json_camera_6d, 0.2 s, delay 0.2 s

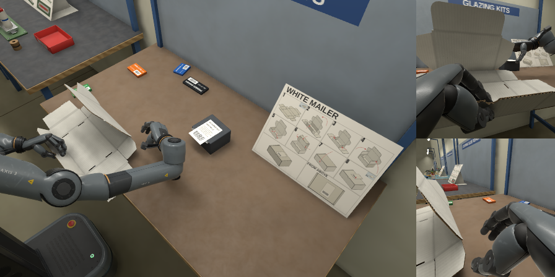R -242 -2 1097, -63 31 71, 2 -91 41, 42, tips 17 18 124, 26 76 124, 6 77 125, -15 77 121. L -579 62 1133, 73 61 32, -63 78 -5, 0, tips 16 -36 122, 24 -48 123, 6 -52 122, -13 -55 119. Base. Camera 1811, 0 -63 -78
{"right": {"position": [-0.242, -0.002, 1.097], "rotation": [-0.777, -0.271, -0.569, 0.018, -0.912, 0.410], "gripper": 0.042, "thumb": [0.017, 0.018, 0.124], "index": [0.026, 0.076, 0.124], "middle": [0.006, 0.077, 0.125], "ring": [-0.015, 0.077, 0.121]}, "left": {"position": [-0.579, 0.062, 1.133], "rotation": [0.279, 0.162, -0.947, -0.626, 0.778, -0.052], "gripper": 0.000, "thumb": [0.016, -0.036, 0.122], "index": [0.024, -0.048, 0.123], "middle": [0.006, -0.052, 0.122], "ring": [-0.013, -0.055, 0.119]}, "base": [0.000, 0.000, 0.000]}

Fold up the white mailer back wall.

{"right": {"position": [-0.235, -0.004, 1.119], "rotation": [-0.888, -0.062, -0.456, -0.178, -0.868, 0.464], "gripper": 0.043, "thumb": [0.017, 0.017, 0.124], "index": [0.026, 0.076, 0.124], "middle": [0.006, 0.077, 0.125], "ring": [-0.015, 0.077, 0.121]}, "left": {"position": [-0.581, 0.060, 1.129], "rotation": [0.248, 0.201, -0.948, -0.601, 0.799, 0.012], "gripper": 0.000, "thumb": [0.023, -0.066, 0.108], "index": [0.022, -0.030, 0.113], "middle": [0.006, -0.048, 0.121], "ring": [-0.013, -0.051, 0.117]}, "base": [0.000, 0.000, 0.000]}
